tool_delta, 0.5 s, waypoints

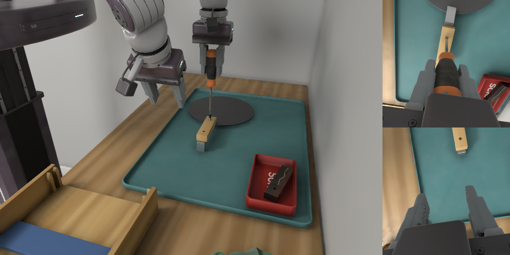R -49 250 573, 14 88 46, 95 1 -30, 52. L 55 249 755, 0 100 0, 96 0 -28, 30. Base. Camera 456, 0 49 87, 100 0 0

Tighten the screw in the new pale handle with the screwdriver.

R500501500500500500501 L501496504500500628491 B500500500
